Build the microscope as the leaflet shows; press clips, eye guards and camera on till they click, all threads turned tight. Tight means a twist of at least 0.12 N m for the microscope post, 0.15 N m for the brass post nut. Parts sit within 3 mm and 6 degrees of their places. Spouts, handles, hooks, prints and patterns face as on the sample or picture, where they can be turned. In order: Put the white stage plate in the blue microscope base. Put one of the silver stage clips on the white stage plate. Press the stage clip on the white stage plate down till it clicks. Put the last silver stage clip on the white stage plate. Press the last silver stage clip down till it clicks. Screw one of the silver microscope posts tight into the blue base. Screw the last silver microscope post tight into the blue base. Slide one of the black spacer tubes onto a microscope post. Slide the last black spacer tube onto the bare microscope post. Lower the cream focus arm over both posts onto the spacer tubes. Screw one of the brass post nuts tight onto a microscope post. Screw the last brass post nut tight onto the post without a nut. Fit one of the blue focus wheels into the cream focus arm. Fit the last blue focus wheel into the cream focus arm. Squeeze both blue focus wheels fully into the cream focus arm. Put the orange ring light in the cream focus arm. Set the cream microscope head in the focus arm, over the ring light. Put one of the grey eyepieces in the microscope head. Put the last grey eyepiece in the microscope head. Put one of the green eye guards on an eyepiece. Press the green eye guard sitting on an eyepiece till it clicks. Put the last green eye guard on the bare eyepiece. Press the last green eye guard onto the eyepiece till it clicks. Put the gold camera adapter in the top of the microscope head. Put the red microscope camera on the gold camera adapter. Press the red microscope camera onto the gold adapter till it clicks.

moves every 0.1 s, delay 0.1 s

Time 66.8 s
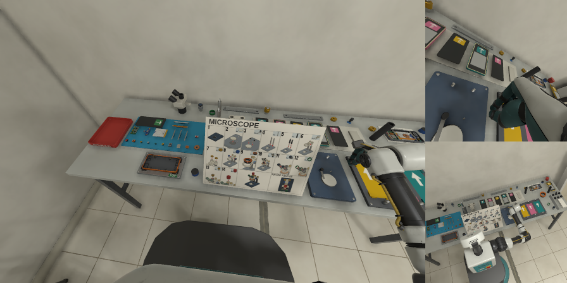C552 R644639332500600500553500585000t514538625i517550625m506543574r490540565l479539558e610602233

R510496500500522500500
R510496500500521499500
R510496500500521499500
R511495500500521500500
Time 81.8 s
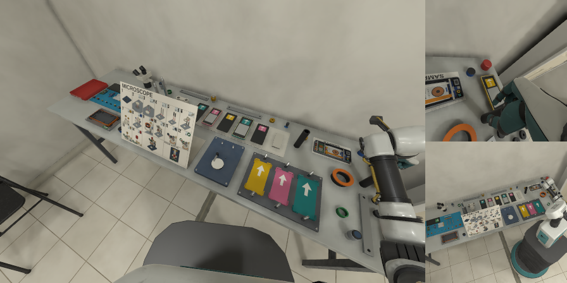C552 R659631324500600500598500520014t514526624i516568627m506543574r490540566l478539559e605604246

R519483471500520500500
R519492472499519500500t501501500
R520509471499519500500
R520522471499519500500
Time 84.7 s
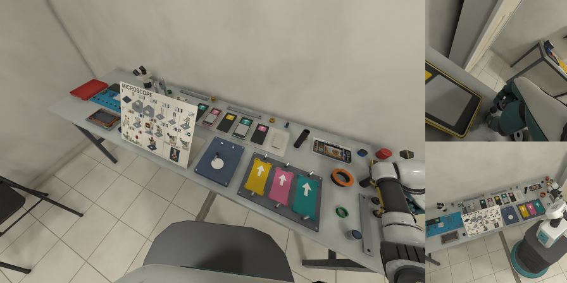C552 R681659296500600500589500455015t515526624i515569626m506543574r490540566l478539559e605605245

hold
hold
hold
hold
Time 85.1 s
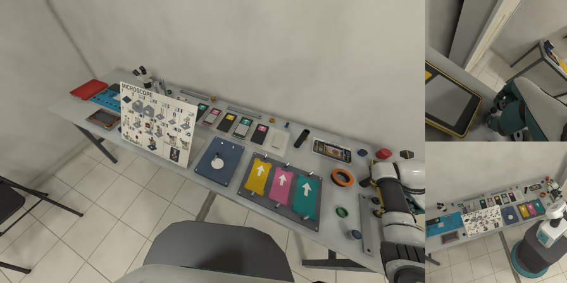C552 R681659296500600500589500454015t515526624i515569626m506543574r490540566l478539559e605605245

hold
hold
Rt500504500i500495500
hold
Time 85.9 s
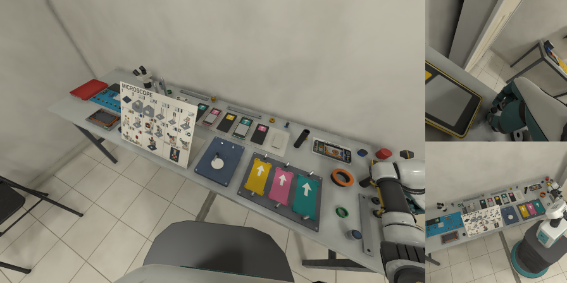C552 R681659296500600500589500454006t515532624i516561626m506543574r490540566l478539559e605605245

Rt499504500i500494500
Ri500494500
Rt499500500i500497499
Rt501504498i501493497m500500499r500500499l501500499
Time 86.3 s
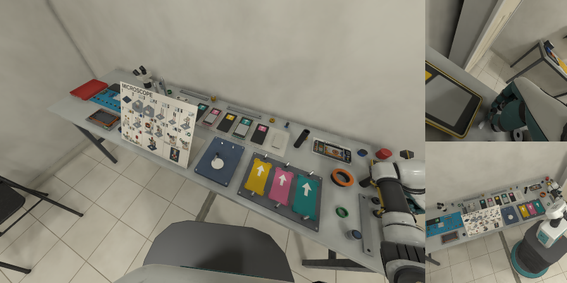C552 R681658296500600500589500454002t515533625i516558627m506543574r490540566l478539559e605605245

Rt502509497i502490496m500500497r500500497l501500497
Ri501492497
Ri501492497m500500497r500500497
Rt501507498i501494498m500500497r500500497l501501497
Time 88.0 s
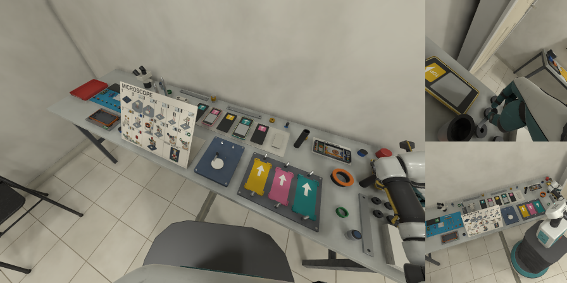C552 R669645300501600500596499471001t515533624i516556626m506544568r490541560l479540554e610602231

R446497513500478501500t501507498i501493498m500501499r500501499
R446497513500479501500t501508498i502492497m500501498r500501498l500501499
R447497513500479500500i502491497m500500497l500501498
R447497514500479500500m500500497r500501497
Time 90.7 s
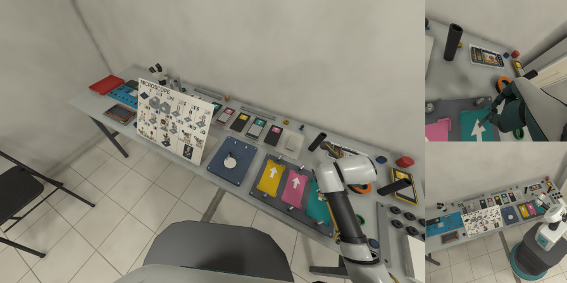C552 R619643312501600500592500538002t515534624i516557626m506544567r490541560l479540554e586620227

B478553562
B477554563
R501499499 B478552562
B480549558
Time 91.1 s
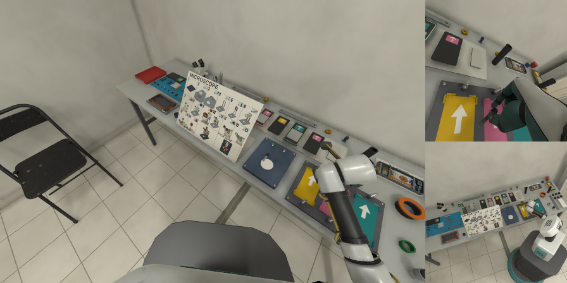C552 R620644312501600500592499538002t515534624i516557626m506544567r490541560l479540554e588620227

B482544552
B485537542
B490526531
B494516519
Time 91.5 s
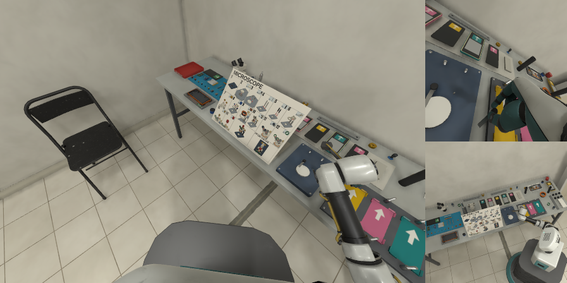C552 R621643312501600500592499538002t515534624i516557626m506544567r490541560l479540554e591620226

hold
hold
hold
hold
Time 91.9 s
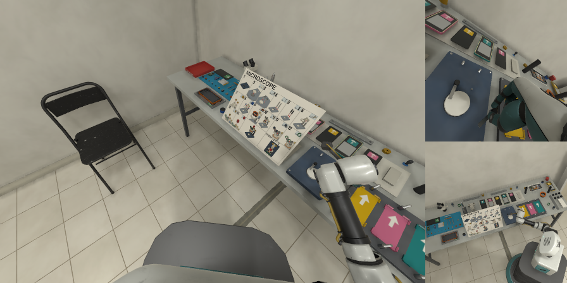C552 R621644312501600500592500538002t515534624i516557626m506544567r490541560l479540554e591620226

hold
hold
hold
hold
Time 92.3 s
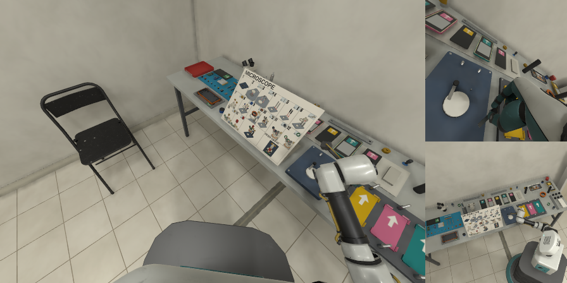C552 R620643312501600500592499538002t515534624i516557626m506544567r490541560l479540554e590620226

hold
R500498504500495500500
R500498509500489500500
R500498514501484500500
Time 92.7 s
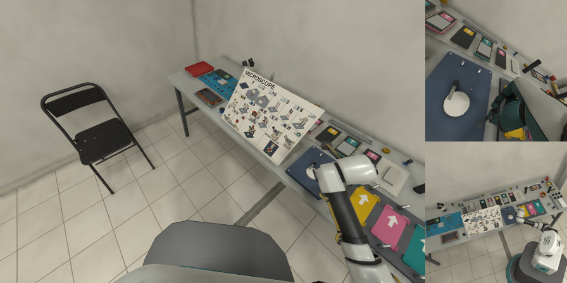C552 R620644313500600500592500540002t515534624i516557626m506544567r490541560l479540554e591620226

R500499516501481501500
R501498517501480501500
R501498518501479501500
R501498518501479500500t501506498i500494498
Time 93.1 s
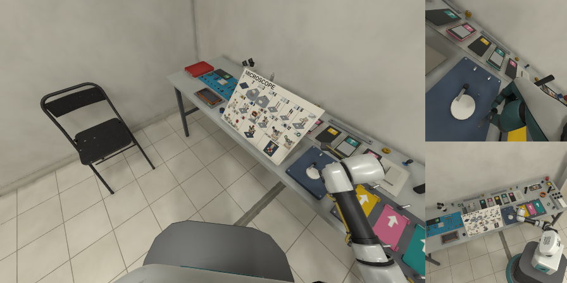C552 R621643319499600501578500562002t515534624i516557626m506544567r490541560l479540554e597615225

R501498518501479500500t501507498
R501498518501479500500i501493498m500500499r500501499l500501499
R502498517501480501500m500500498r500501498l500501498
R501504515501482501500
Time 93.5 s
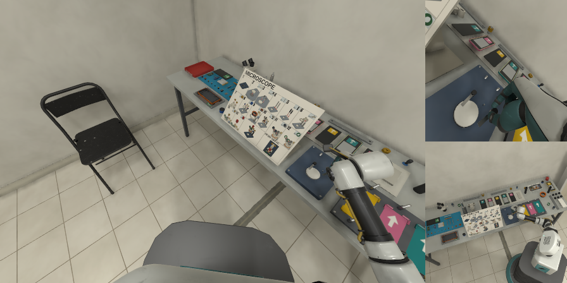C552 R621643326499600501558500582001t515534624i516556626m506544567r490542559l479541554e601611227

R501509513501485500500t501508498i501492497m500500498r499500498
R500515509501490500500t501507498i501493498l500500499
R499517504500495500500t501504499i501496499
R499512500m500500501r500500501l500499501
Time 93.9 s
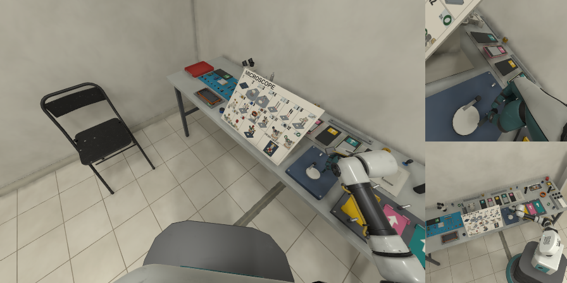C552 R622648331498600502542499591001t515534624i516556626m506545564r490542557l478541552e600612229

Ri500496499m500499502r500500502l501499502
R499499500t500504499m500499503
hold
Rr500499501l500500501
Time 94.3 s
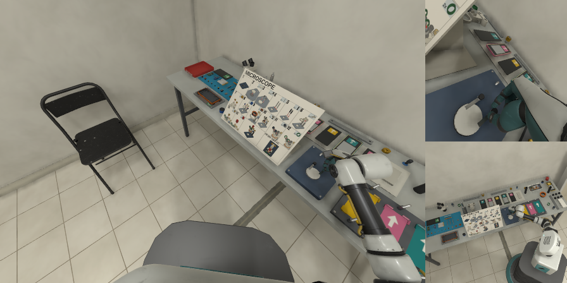C552 R622650331498600501542500591001t516534624i516557626m506544566r490542559l479540554e599613229

R499499499501499499500
R499499499502496498500
R499500498502495497500
R499502499
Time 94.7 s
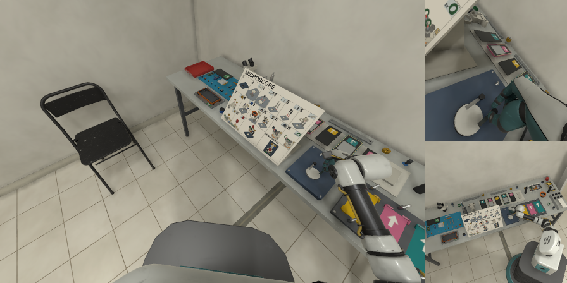C552 R622651331499600503539498592001t516534624i516557626m506544567r490541560l478540554e600613228

R499503499
R499503500
R499502500
R499502500
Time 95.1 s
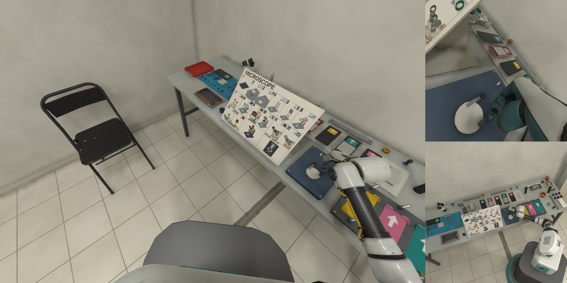C552 R622652331500600503537497593001t516534624i516557626m506544567r490541560l478540555e599613227

R499502500
R499502500
R499502500
R499502500
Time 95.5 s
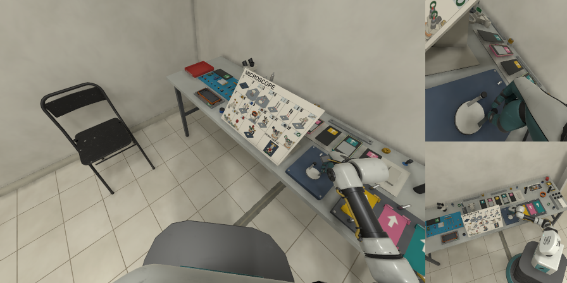C552 R622654331500600503538497593001t516534624i516557626m506544567r490541560l478540555e598614228

hold
R499498500
Rt500505499i501495498
hold
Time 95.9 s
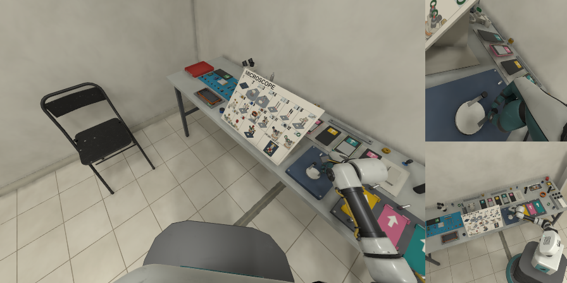C552 R622654331500600503537497593001t515534624i516556626m506544567r490541560l478540555e598614228

R499499499
hold
hold
Rt500504499i501496499
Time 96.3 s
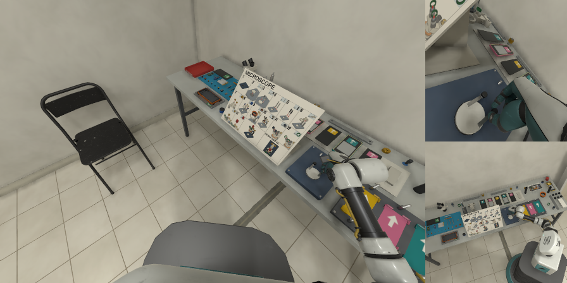C552 R622654331500600503538497593001t515534624i516556626m506544568r490541560l478540555e598614228

Rt500502500i500498500
R499498500t500499500i500501500
Rt500497500i499503500
Rt500496500i499504500
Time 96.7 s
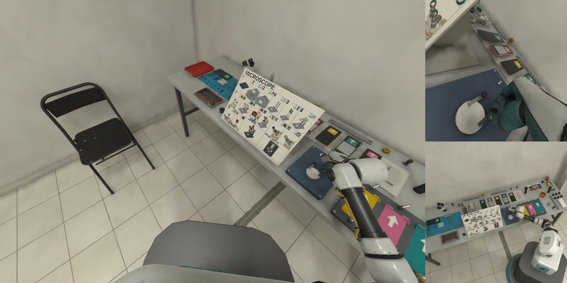C552 R622654331500600503538497593002t515533624i516557626m506544568r490541560l478540555e598614228

hold
Ri500502500
hold
hold
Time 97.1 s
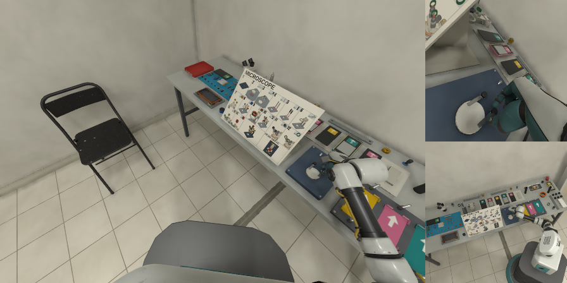C552 R622654331500600503538497593007t515530624i516560626m506544568r490541560l478540555e598614228

Ri500501500
Rt500501500i500502500m500500502r500500502l500500502
R499497499m500501503l501499504
R499495499m500501503l501499503
R499491500m500500502r500500502l501499502
R499489500m500500502r500500502l500500501
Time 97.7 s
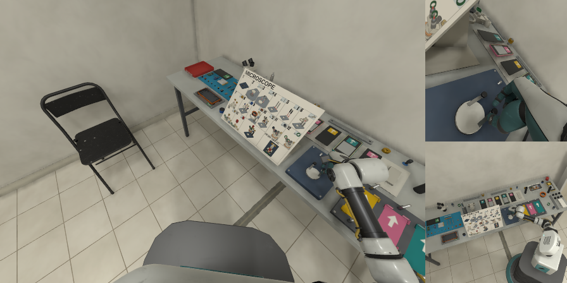C552 R622653331500600503538497593008t515531624i516562626m507544570r490541562l479539558e599614227

R499490500m500500502r500500502l500500502
Rm500500502r500500502
hold
R499498500m500500501
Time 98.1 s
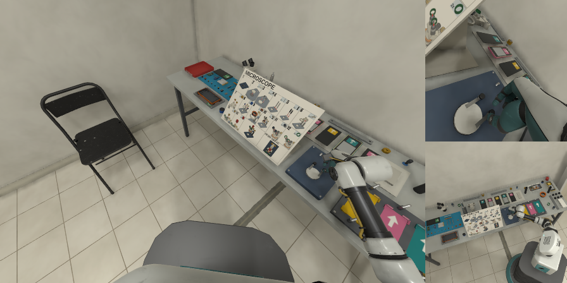C552 R622651331500600503538497593007t515531624i516562626m507544573r490541565l478539560e600613227

Rm500500501r500499501
R499498500500498500500t500505500i500494500
R499498499499494500500
R500498499499490500500t500505500i501493500
R500498499499486500500t500504500i501493499
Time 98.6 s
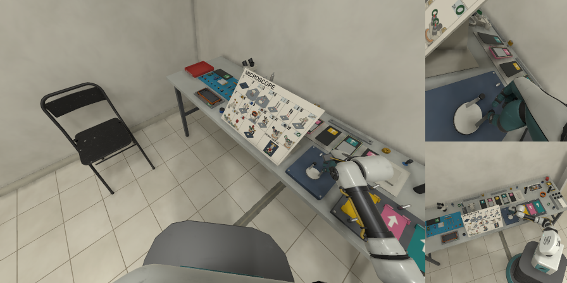C552 R622650331500600503533498594001t515535624i516558626m507544574r490540566l478539560e602611227

R501499499499483500500t500504500i501494499
R500499498499482500500t499504500
R500499498499482500500t500504500i500498500
R500498499499484500500t500505500
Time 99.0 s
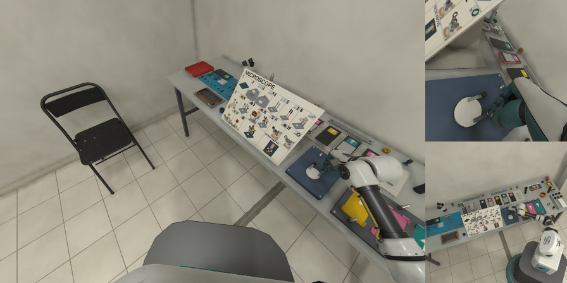C552 R622651330500600501512499599000t515539625i517552625m507544574r490540566l478539560e607606226

R500498499499487500500t500504499i500496499m500500499r500500499l501500499
R500498499499491500500t500504499i501495499m500500498r500501498l501500498
R499498499500493500500
R499500500m500500498r500501498l500500498
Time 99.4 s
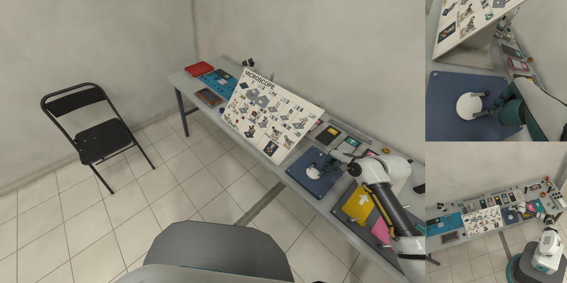C552 R623651330500600500496500600000t515540625i517551626m507544572r490540564l479539559e609603227

R499502500500499500500i500498499r500500499
R499503500m500499500
Rt500504499i500499500m500499501r500500501l500500501
R499500499i500501500m500500502r500500502
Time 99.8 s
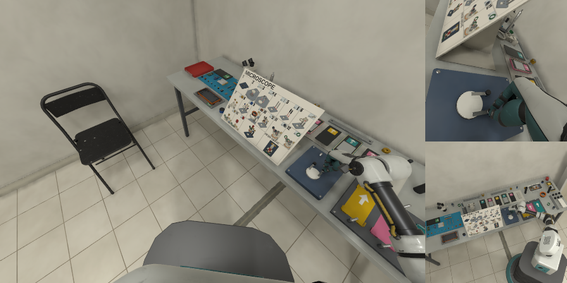C552 R623652330500600500494500600000t515539625i517550625m507544571r490541563l479539557e608604228

Rt501507498i501495498m499500500r500500501
Rm500500499r500500499l500500499
Rm500500498
hold
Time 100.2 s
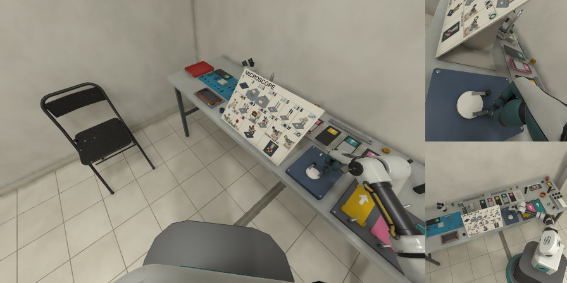C552 R623652330500600500494500600000t515539625i517549625m506543571r490541563l478539557e608604228

R499502499r500500499
R499504498
R499506498
R499508498
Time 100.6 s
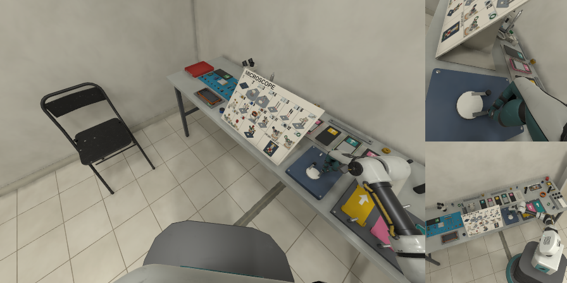C552 R623652330500600501494499600000t515539625i517549625m506544571r490541563l478539557e608604228

R500511497
R500513497
hold
hold
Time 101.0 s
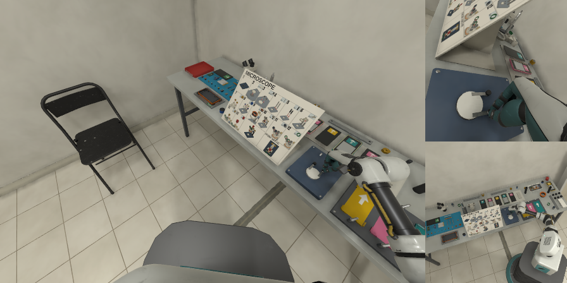C552 R623652331500600501493499600000t515538625i517549625m506544571r490541563l478539557e609605229

hold
R499508497
R499504497
R499501498
R499497498
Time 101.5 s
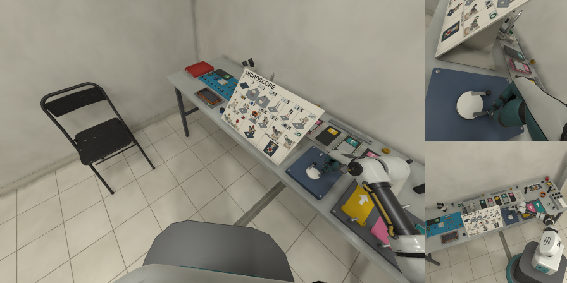C552 R623652330500600500494500600000t515539625i517549625m506544571r490541563l478539557e608604228

R499494498
R499491499t500505499i499502500
R498492500t500505499m500500501r500500501l501500501
Rm500500502r500500502
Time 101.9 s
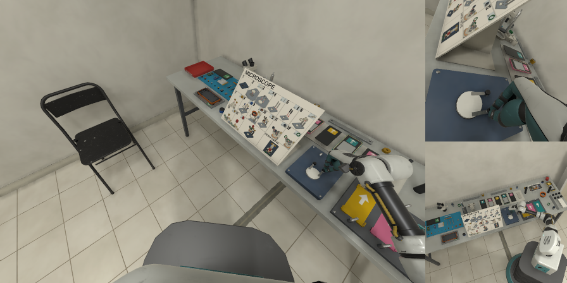C552 R623650330500600500494500600000t515538625i517549625m506544571r490541563l478539557e609603227

Rm500500503r500500503l501500502
Ri500501500
Rl500500501
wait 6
Rt501504499m500500501
hold
hold
Rt500504499
hold
Ri500502501
Rt500503499
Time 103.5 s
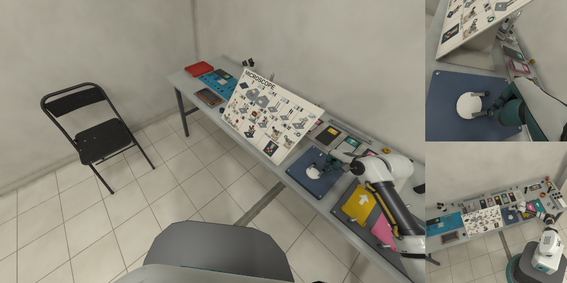C552 R623650330500600500494500600000t514539625i517550625m506543575r490541566l479539559e609603227

hold
Rt501505498i501497499m500500499
Rm500500498r500500499l500500499
Rt500505499i500497499m500500497r500500498
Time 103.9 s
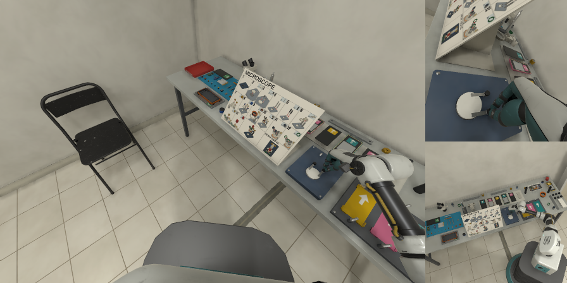C552 R623650330500600500494500600000t515539625i518550625m506544573r490541565l479539559e609603227

Rt500504499i499500500m500500498
Rt500503499m499500500r499500500
Rt501504499i500499500m500500501r500500501
R499497499t501505499i501497499r500500501
R499492499m500500499r500500499l501500499
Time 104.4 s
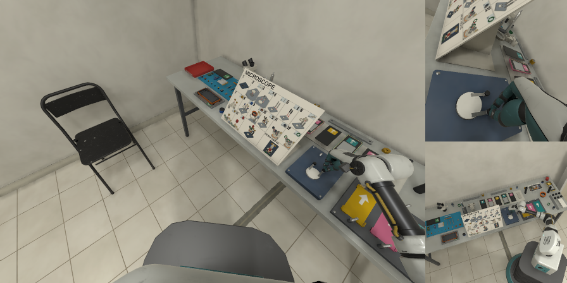C552 R623650330500600500494500600000t514540625i517552626m506544573r490540565l478539558e609603227

R499487499m500500498r500500498
R499485500l500501499
R499487500l500501499
Rm500500499
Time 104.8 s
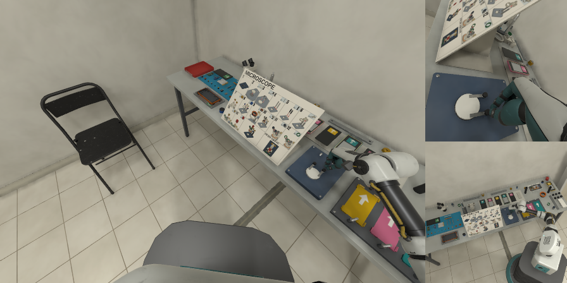C552 R623646330500600500494500600000t514541625i517552626m506544571r490540563l479540557e612600227

R499495500
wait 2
Rt501504498
Rt501501499i500501500m500500501
Rt500488502i500516503m500499513
Rt499472503i501535502m499512537r500500501
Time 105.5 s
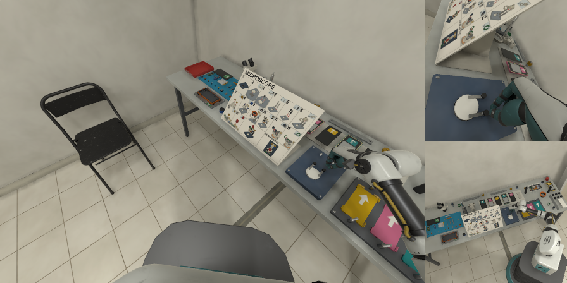C552 R623645330500600500494500600000t515541624i517554626m506543571r490540563l479540557e612599227

Rt501459501i505542500m499541551r500500502l500500501
Rt501459497i505535496m501563540l500500502
Rt501470495i506520496r500500502
Ri503511497
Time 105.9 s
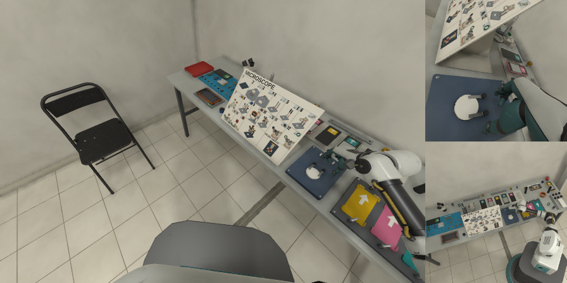C552 R623645330500600500494500600068t515504627i521595627m505578623r490540564l478540558e612599227

Rm500508499r500500501l500499501
Rt500498500
Ri500502499
hold
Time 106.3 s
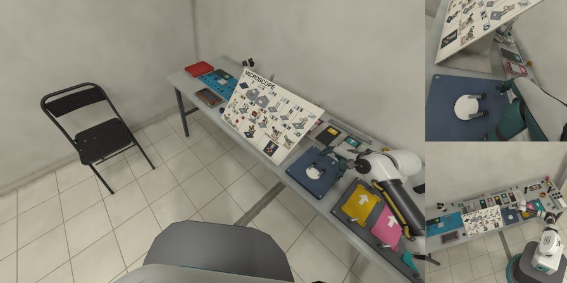C552 R623645330500600500494500600096t515487623i524606624m506606625r490540566l478539559e612599227

Rl501500500
R499496500
R499490500e499493500
R499481500e498486501
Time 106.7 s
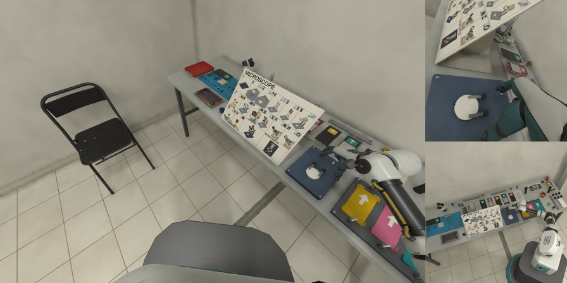C552 R623645330500600500494500600096t515488623i523602626m506606625r490540566l479539559e612598227

R499473500e498479500
R499470499e499477500
R499473499e498478500
R499474499e498478500
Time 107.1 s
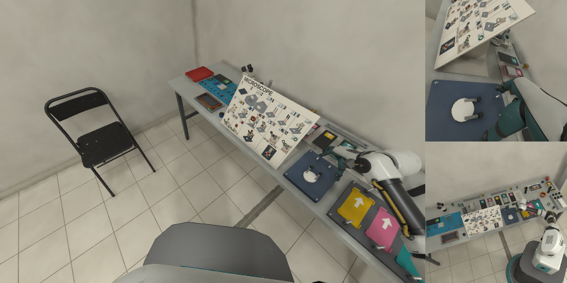C551 R623643332500600500494500600096t515488623i523602626m506606625r490540566l479539559e612598229

R499478500e496481501
R499478500e497481501
R499479500e497481501
R499478499e498480500
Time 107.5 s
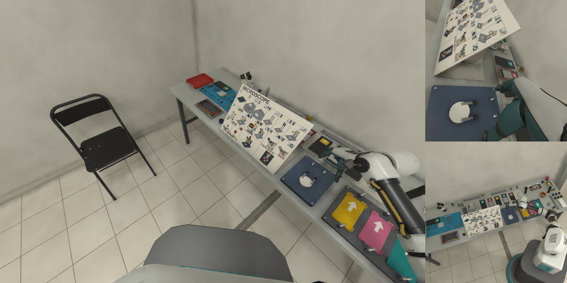C550 R623644334500600500494500600096t515488623i523602626m506606625r490540566l479539559e611601232

R499477500e498479500
R499478500e498479501
R499480500e497480501
R499484500e495482501
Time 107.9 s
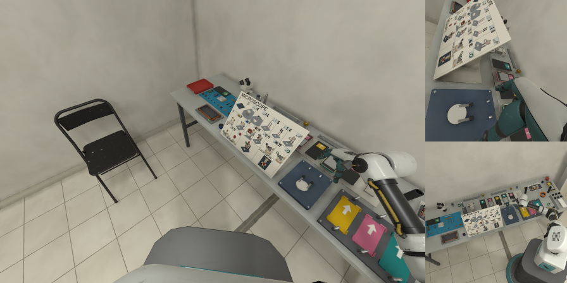C550 R623644335500600500494500600096t515488623i523602626m506606625r490540566l479539559e610602233

R499490500
hold
hold
hold
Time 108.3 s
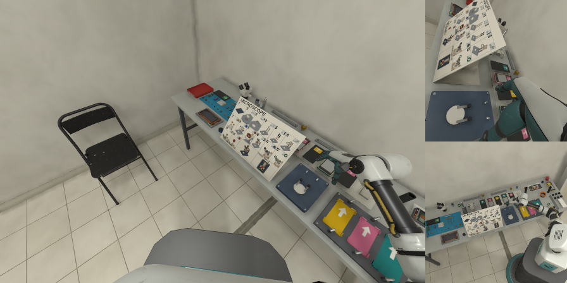C549 R623647336500600500494500600096t515488623i523602626m506606625r490540566l479539559e609605234

hold
hold
R498482499t500511502i500493500m500490500
R498466499t500514501i500490500m500488500
